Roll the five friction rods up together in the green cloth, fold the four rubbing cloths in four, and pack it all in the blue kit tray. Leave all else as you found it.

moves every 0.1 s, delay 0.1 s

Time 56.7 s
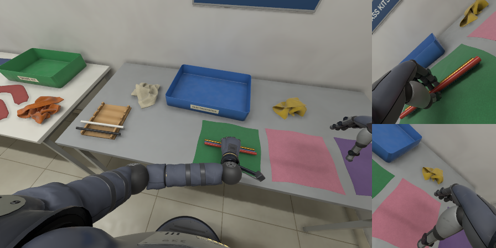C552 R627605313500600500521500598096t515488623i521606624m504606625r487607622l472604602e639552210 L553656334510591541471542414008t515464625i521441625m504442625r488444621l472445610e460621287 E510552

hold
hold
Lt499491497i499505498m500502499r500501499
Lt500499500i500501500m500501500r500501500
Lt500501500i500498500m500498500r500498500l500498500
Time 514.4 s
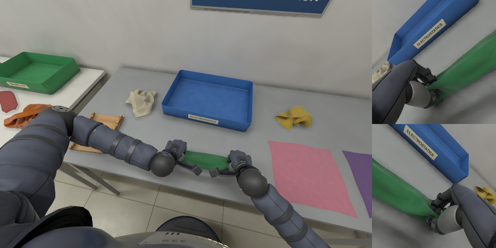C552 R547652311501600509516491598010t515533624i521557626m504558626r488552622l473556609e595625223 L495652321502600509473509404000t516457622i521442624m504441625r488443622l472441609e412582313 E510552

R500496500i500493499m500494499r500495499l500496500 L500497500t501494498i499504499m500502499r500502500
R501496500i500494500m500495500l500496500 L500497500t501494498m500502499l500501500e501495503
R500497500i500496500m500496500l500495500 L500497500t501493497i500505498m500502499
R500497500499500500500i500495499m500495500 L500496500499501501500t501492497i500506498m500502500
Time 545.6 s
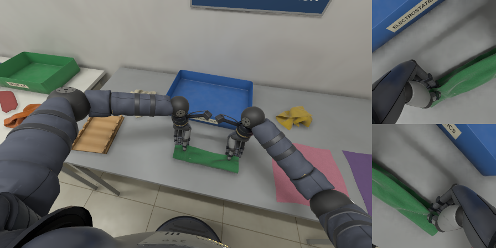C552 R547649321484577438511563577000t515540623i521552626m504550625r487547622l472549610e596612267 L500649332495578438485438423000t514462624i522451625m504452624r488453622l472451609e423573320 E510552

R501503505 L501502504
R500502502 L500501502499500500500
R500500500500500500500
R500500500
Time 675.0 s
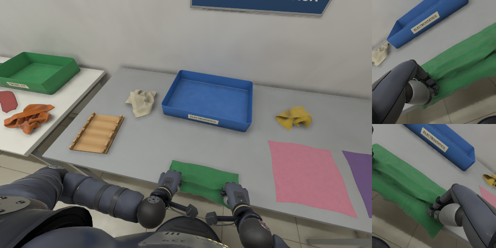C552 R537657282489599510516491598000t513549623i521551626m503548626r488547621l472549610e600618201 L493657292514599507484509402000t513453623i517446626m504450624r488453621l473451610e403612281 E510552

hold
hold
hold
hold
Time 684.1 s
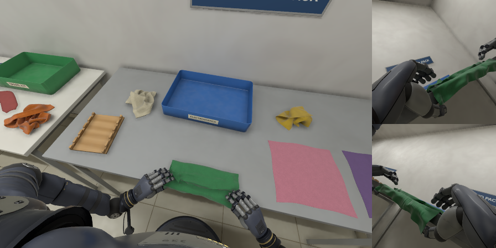C552 R543663279443537573477407529052t515513624i521581625m504581625r487581622l472583609e620606217 L483661296582538544466593482065t515493625i521413625m504413625r487414621l473413609e390602278 E510552

R495498497t500506500i500497500m500498500r500494500l500494500 L503499496t500496500i500502500m500501500r500505500l500504500
R495498496t500502500i500498500r500498500l500498500 L500499495t500498500i500503500m500503500r500503500l500503500
R496498495t500505500i500497500r500496500l500496500 L499499494t500499500i500501500m500501500r500504500l500504500
R497497495t500501500m500497500r500499500l501500500 L499500494t500494500i500504500m500503500r500504500
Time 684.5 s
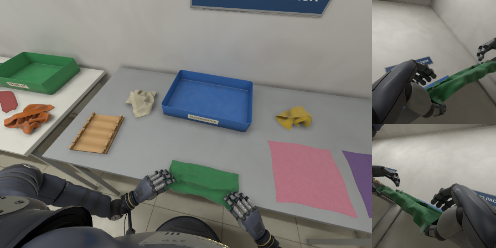C552 R541662277443537573477407529046t515517624i521578625m504579625r487577622l472579610e619606216 L483661294582538544466593482059t515490625i521416625m504416625r487418621l473417609e390602278 E510552

R499497495t500504500i500497500m500499500r500496500l500496500 L498499494t500496500i500505500m500505500l500503500
R500496495t500501500i500497500m500497500r500499500l500499500 L498498494t500496500i500505500m500505500r500505500l500503500
R500496494t500503500m500499500r500496500l500496500 L499498495t500496500i500505500m500505500l500504500
R499497495t500509498i500495499m500497499r500496500l500496500 L499498496t500496500i500505500m500505500
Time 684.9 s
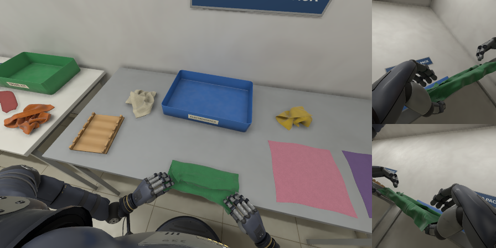C552 R541661275443537573477407529040t515520624i521575625m504576625r487574622l472576610e620604215 L483660292582538544466593482048t515485625i521422625m504421625r487424621l473421609e389602277 E510552

R499498497t500499500i500499500m500498500r500501500l500501500 L499498498t500496500m500504500
R500499499i500501500 Lt500496500m500501500r500505500l500505500
Rt500495501 Lt500498500m500501500r500501500l500501500
hold
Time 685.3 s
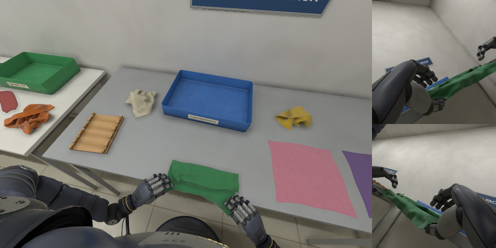C552 R541660274443537573477407529040t515519624i521574625m504574625r487575622l472577610e621604215 L482660291582538544466593482040t515481625i521426625m504425625r487427621l473425610e389601277 E510552

Rr500497500l500497500 Lt500498500i500502500m500503500r500500501l500500499
R499500500t500505500i500498500m500499500r500494500l500494500 L500499500t500495499i500503500m500501500r500505500l500505500
R499499499t500504500i500497500m500497500r500496500l500498500 L499499500t500497500i500503500m500503500r500503500l500502500
R498499498i500499500m500499500r500497500l500497500 L499499500t500496500m500501500r500505500l500505500
R499499498499500500500t500508499i500496500m500497500r500497500l500497500 L499499499t500492498i500504499m500503499r500504500
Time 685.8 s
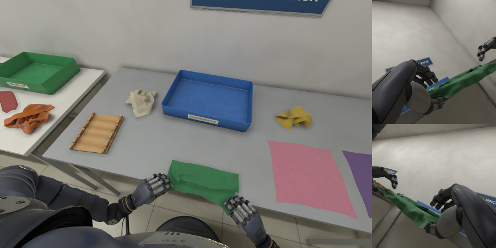C552 R541660274443537573477407529034t515523624i521572625m504572625r487570622l472573610e621604215 L482659291582538544466593482034t515477624i521429625m504428625r487430622l473427609e389601277 E510552

R499499498t500503500i500496500m500495500r500498500 L499498499500500499500t499500500i500501500m500501500l500504500
R499499498t500503500i500496500r500497500l500497500 Lt500496500i500503500m500502500r500503500
R499499498t500498500m500498500l501497500 L500499499t500501501m500502500r500501500
R500499498t500504500i500498500r500497500l501496500 L500499499t500497500i500505500m500505500r500502500l500502500
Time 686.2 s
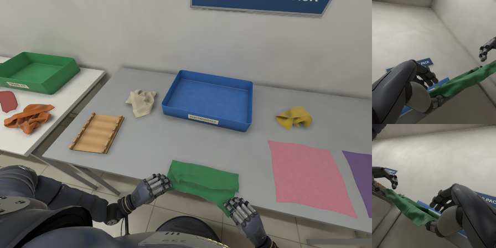C552 R540660273443538573477407530026t515527624i521568625m504568625r487566622l472569610e621604214 L482659291582537544467593482027t515473624i521432625m504430625r487434622l472432609e389601277 E510552

R501499498t500502500i500498500m500497500l500498500 L499499499t500498500i500504500
R501499498i500499500m500499500r500497500l500497500 L499499498t500496500i500505500m500505500r500503500l500503500
R500499498t500507498i500496499m500497499r500497500l500497500 L499499498m500505500
R500499498t500504500i500496500m500495500 L499499499t500497500m500501500r500504500l500505500
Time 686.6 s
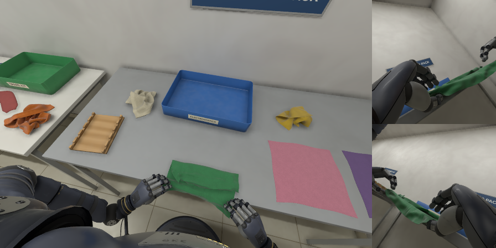C552 R540659272443538573477407530022t515529624i521566625m504566625r487563622l472565610e621603214 L482658290582537544467593482018t515470624i521437625m504436625r487437622l472435609e388601276 E510552

R500499498 L499499499i500502500m500503500r500502500l500502500
R500499498i500497500r500499500 L499500499t500496499i500502500m500501500r500505500l500505500
R500499498t500502500i500499500r500496500l500497500 L499500498t500499500m500503500r500500499l500499500
R501499498t501508498i500496499m500498499r500496500l500496500 L499500498t500496499i500502499m500501499r500504500l500503500
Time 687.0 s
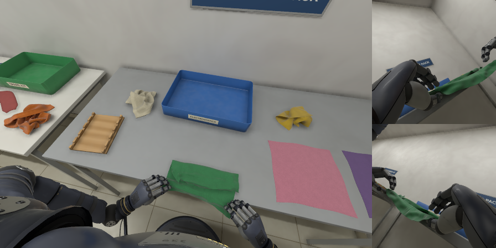C552 R540659271443538573477407530013t515533624i521561625m504561625r487561622l473563610e621603214 L481658290582537544467593482012t515466624i521440625m504438625r487441622l472439609e388600276 E510552

Rt500501500i500501500m500499500 Lt501490497i500505498m500502499l500503500
R500500499t500505498i500497499m500498499r500498500l500498500 Lt500501500i500499500m500500501r500498500l500498500
Rt499498500i500501500m500501500 Lm500500501
Rt500504499i500498500m500499500 Lt499506502
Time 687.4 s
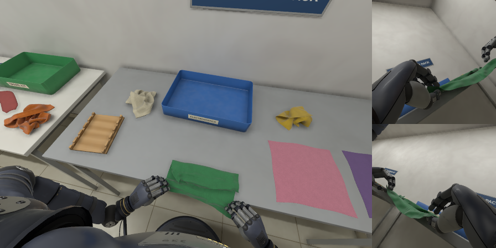C552 R540659271443538573477407530006t516538623i521559624m504559624r487557622l472559610e621603214 L481658289582537544467593482007t516463623i521441624m504440625r487441621l472439609e388600276 E510552

Rt501508498i500496499m500498500
Rt501512496i499494498m500497499
Rt499492502i500502501m500501500r500504500l500504500
Rt499489503i500504502m500502501
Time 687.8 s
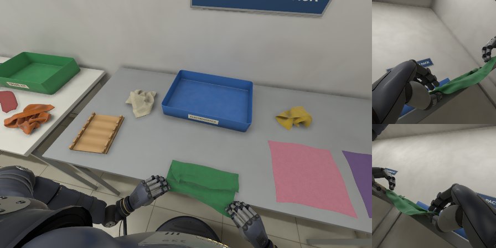C552 R540659271443538573477407530000t516543621i521557624m504558624r487557622l472559610e621603214 L481658289582537544467593482012t515467624i521440625m504440625r487439621l472437609e388600276 E510552

Rt499489503
Rt500501501i500496500m500496500r500494500l500494500 Lt500495500i500504500m500505500r500505500l500506500
Rt500505500i500494500m500495500r500494500l500494500
Rt500506500i500494500m500495500r500494499l500494499 Lt500495500i500504500m500506500r500505500l501506500
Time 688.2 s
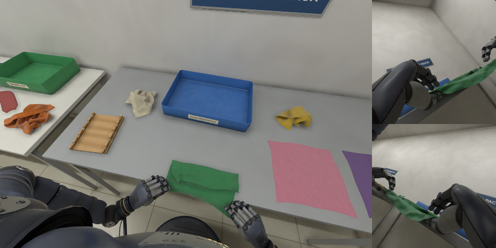C552 R540659271443538573477407530008t515535624i521558626m504557625r487557622l472559610e621603214 L481658289582537544467593482007t515464624i521442625m504442626r487442621l472440609e388600276 E510552

Rt500505500i500494500m500495500r500494499l500494499 Lt500495500i500504500m500506500r500505500l501506500
Rt500504500i500494499m500495500r500494500l500494500 Lt500496500i500504500m500506500r500505500l500506500
Rt500505500i500494499m500495500r500495500 Lt500495500i500504500m500506499r500505500l500506500
Rt500506500i500494499m500495500l501497500 Lt500495500i500505500m500505500r500505500l500504500
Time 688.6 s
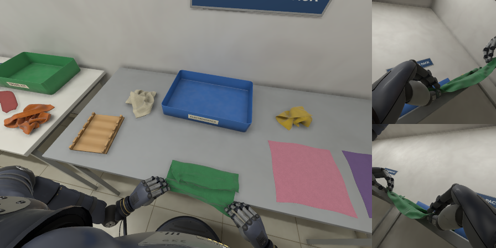C552 R540659271443538573477407530000t515539625i521552626m504552626r487549622l472551609e621603214 L481658289582537544467593482000t515460625i521446625m504450626r487448622l472448610e388600276 E510552

Rt500507499r500498500 Lt500494500i500505500r500504500
Rt501506498i499496499m500498499 Lt500493499i500507498
Rt502513495i499493497m501496497 Lt500490497m501504498
Rt502520493i499489496m501494497 Lt501482494i499510497m501505497
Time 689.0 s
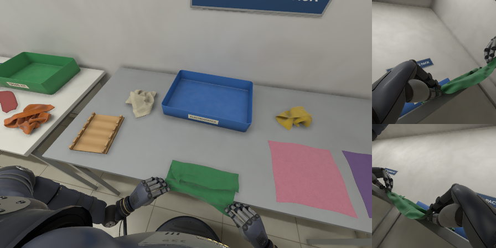C552 R540659271443538573477407530000t514539626i521551626m504550626r487547622l473549609e621603214 L481658289582537544467593482000t515460626i521449626m504451627r487453622l472451610e388600276 E510552

Rt503522491i499489495 Lt502475491i498512495m501507496
Ri498490496
Rt502522492m500494497
hold
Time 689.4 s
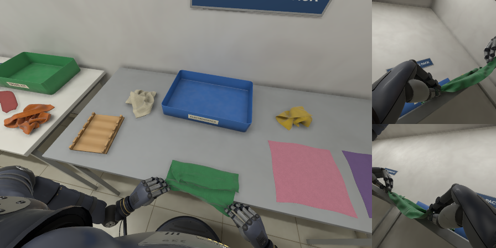C552 R540659271443538573477407530000t514541625i521550626m504549626r487547622l473549609e621603214 L481658289582537544467593482000t514459626i521448626m504451627r487453622l472451610e388600276 E510552

Ri499488495
hold
hold
hold
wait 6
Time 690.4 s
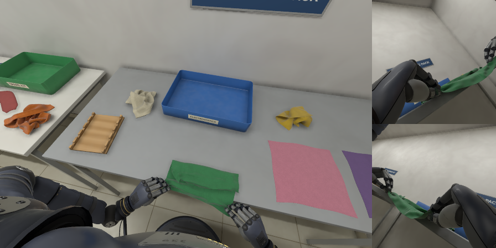C552 R540659271443538573477407530000t513541625i520551626m503550626r487547622l473549609e621603214 L481658289582537544467593482000t514458626i520448626m504451627r487453622l472451610e388600276 E510552

hold
hold
hold
hold
hold
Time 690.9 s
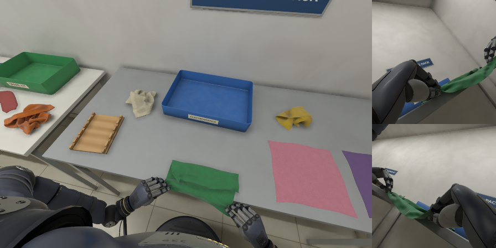C552 R540659271443538573477407530000t513541625i520551626m503550626r487547622l473549609e621603214 L481658289582537544467593482000t515458626i520447626m504451627r487453622l472451610e388600276 E510552

hold
hold
hold
hold
hold
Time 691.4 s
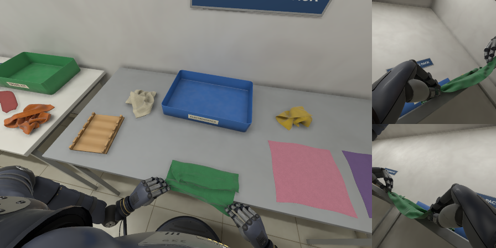C552 R540659271443538573477407530000t513541625i520551626m503550626r487547622l473549609e621603214 L481658289582537544467593482000t515458626i520447626m504451627r487453622l472451610e388600276 E510552

hold
hold
hold
hold
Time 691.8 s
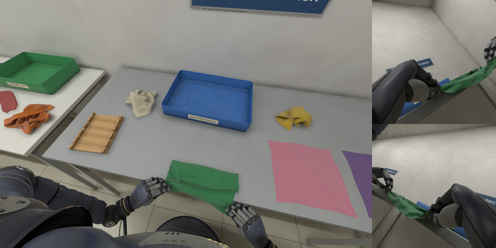C552 R540659271443538573477407530000t513541625i520551626m503550626r487547622l473549609e621603214 L481658289582537544467593482000t515458626i520447626m504451627r487453622l472451610e388600276 E510552

hold
hold
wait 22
R500497501499500499500 L500497500500500501500
R501493502498500498500 L500494501499500503500
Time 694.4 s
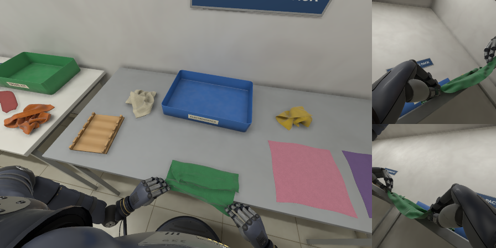C552 R540658271443538573477408530000t513541625i520551626m503550626r487547622l473549609e622602213 L481658289582538544467593482000t515458626i520447626m504451627r487453622l472451610e387600276 E510552

R502489503497501497500 L499492502498500504500
R502487504496501497500 L500491502498501504500
R501487504496500497500 L500491502497500505500
R502487504496500496500 L501491503497500506500
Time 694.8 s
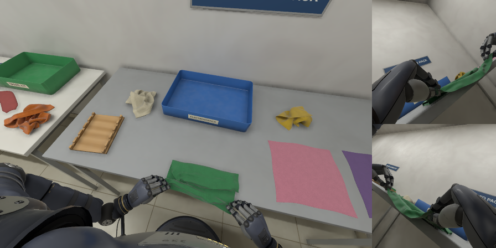C552 R541653272445545571473411535000t513541625i520551626m503550626r487547622l473549609e626597213 L481654290579545542460589479000t515458626i520447626m504451627r487453622l472451610e384595276 E510552

R502487505495500496500 L501490504497500506500
R502488506494500496500 L501491504497500506500
R502488508494500495500 L501492505497500506500
R502489508494500495500 L502492506497500507500
